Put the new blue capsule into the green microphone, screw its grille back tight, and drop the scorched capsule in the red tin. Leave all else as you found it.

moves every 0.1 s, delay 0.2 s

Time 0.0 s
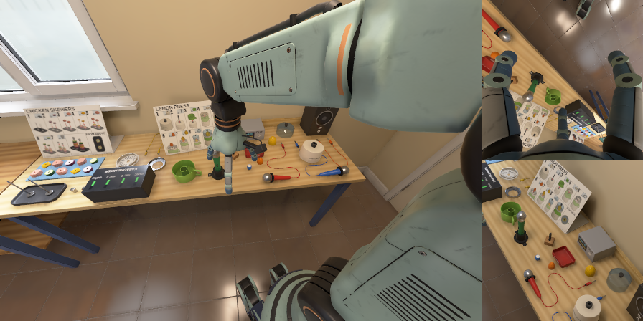C546 R494585334500600500411500454142t500418647i571541647m429541647e543503266

hold
B504501496
B515502485
B529504470
B542506457
B551507448
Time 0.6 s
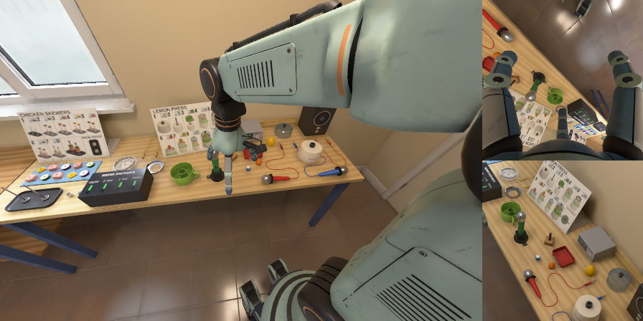C546 R493585335500600500411500454142t500418647i571541647m429541647e543503266

B557507443
B558507442
B556507444
B549507449
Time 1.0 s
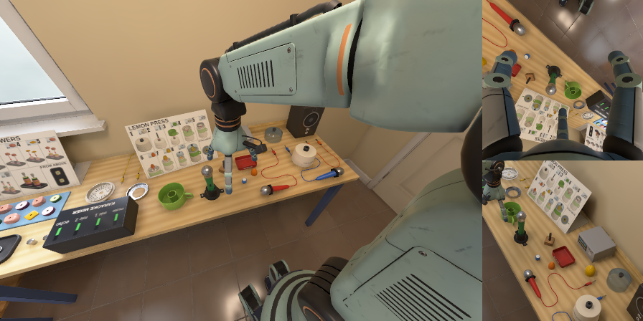C546 R494585334500600500411500454142t500418647i571541647m429541647e545503264

B539505459
B525503474
B511502488
hold
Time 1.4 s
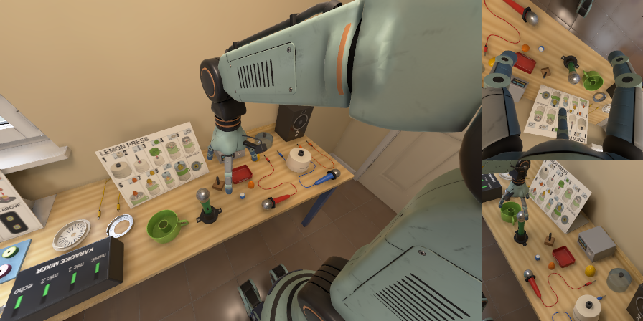C546 R494585334500600499411500454142t500418647i571541647m429541647e544503265

hold
hold
hold
hold
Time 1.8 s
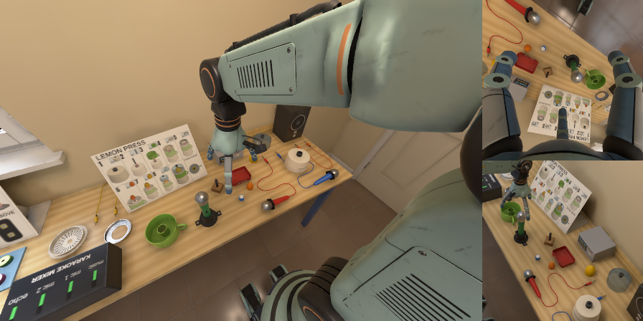C546 R493585334500600500411500454142t500418647i571541647m429541647e542503267

hold
hold
R497502500500517500500t500509500i492495500m508495500
R494504500500535500500t500512500i490494500m510494500
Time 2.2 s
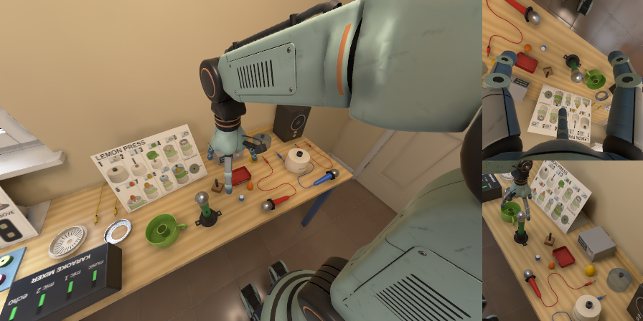C546 R494585334500600500411500454142t500418647i571541647m429541647e543503266

R492506500500540500500t500511500i490495500m510495500
R491507501500540500500t500508499i491495499m509495499
R489508501500541500500t500506500i491495500m509495500
R487509501500540501500t500505500i491494500m509494500
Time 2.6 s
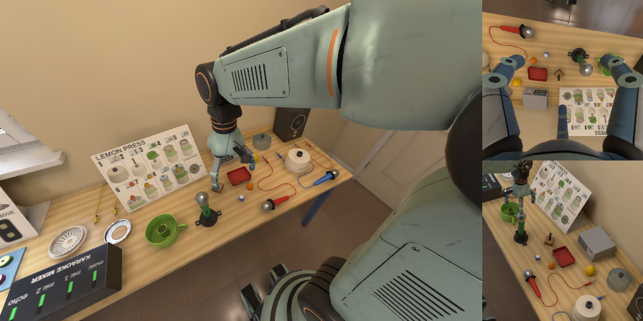C546 R491586334500600500400500494125t500429647i561535647m439535647e542503267

R487510500500539501500t500506500i490494500m510494500
R487510500500540500500t500507500i490494500m510494500
R486510500500539500500t500508500i490495500m510495500
R486511500500539500500t500508500i490494500m510494500
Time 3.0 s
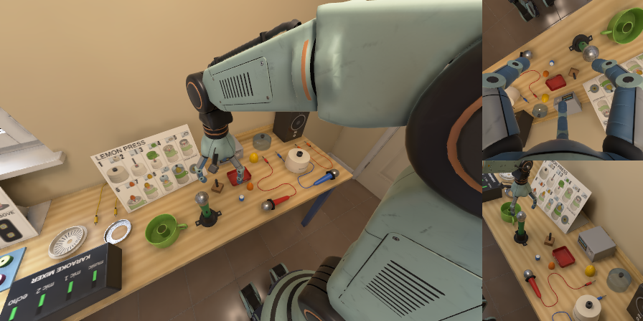C546 R486591335500600500415500553104t500436647i551529647m449529647e539504271

R486510501500539501500t500508500i490494500m510494500
R486510501500539501500t500508500i496497500m504498500
R487510500500540500500t500509500i496498500m504498500
R486511500500540500500t500511500
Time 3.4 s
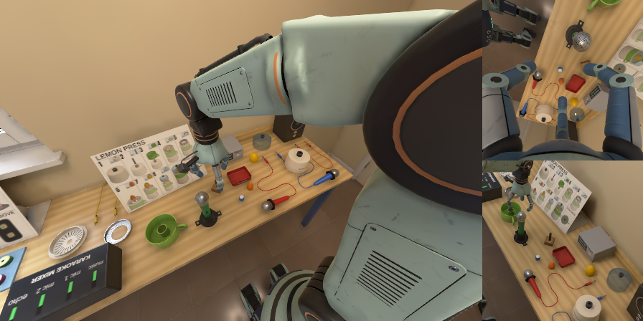C546 R479596335500600500468500595076t500448647i537521647m463521647e535505275

R486511500501540501500t500506499i489494498m510494498
R486511501500540501500t500504500i499499500m501499500
R487510500500540500500t500508499i491495498m509495498
R487511500500540500500t500502500i504502500m496502500
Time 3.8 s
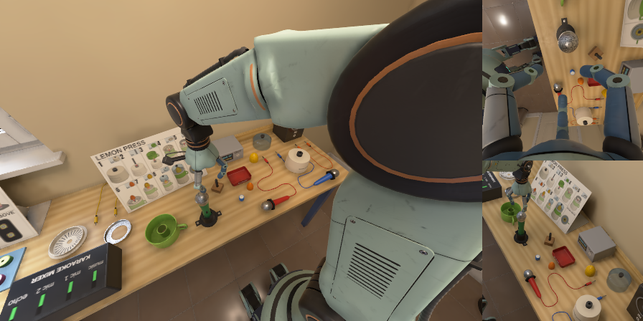C546 R474600335500600500521500598065t500458647i534520647m466520647e531506279

R487512500500541501500m497502500
R488513500500541501500i505503501m495503501
R490513500500541500500
R492512500500540500500
